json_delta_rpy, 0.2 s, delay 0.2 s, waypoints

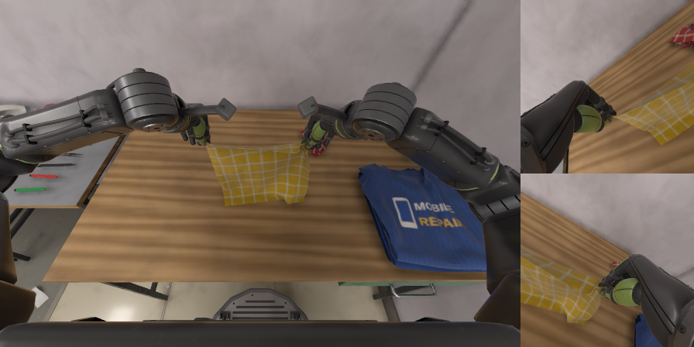R 463 -121 1032, 9 20 -98, 100 0 9, 0, tips 14 47 124, 23 55 127, 4 44 123, -12 47 121, -28 49 109. L 463 140 1041, 9 1 -100, -100 -1 -9, 0, tips 13 -49 123, 22 -52 126, 4 -49 125, -13 -47 121, -27 -49 109. Base. Head 0 52. Camera 98 0 1383, 61 0 -79, 0 -100 0

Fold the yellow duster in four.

{"right": {"position": {"x": 38.3, "y": 0.1, "z": -20.6}, "rotation": {"roll": 0.2, "pitch": -0.5, "yaw": -0.5}, "thumb": {"thumb_x": 7.6, "thumb_y": 38.9, "thumb_z": -24.0}, "index": {"index_x": -4.1, "index_y": -27.9, "index_z": -13.5}, "middle": {"middle_x": 1.8, "middle_y": -6.5, "middle_z": -4.0}, "ring": {"ring_x": 0.0, "ring_y": 0.1, "ring_z": 0.1}, "little": {"little_x": 0.1, "little_y": 0.8, "little_z": 0.0}}, "left": {"position": {"x": 38.2, "y": 0.9, "z": -21.1}, "rotation": {"roll": 0.0, "pitch": -0.6, "yaw": -0.6}, "thumb": {"thumb_x": 7.2, "thumb_y": -34.2, "thumb_z": -22.0}, "index": {"index_x": -4.1, "index_y": 26.4, "index_z": -13.2}, "middle": {"middle_x": 1.1, "middle_y": 11.6, "middle_z": -6.7}, "ring": {"ring_x": 0.1, "ring_y": 0.5, "ring_z": -0.3}, "little": {"little_x": 0.0, "little_y": -0.7, "little_z": 0.0}}, "base": {"forward": -0.5, "left": 0.5, "turn_left": 0.0}}
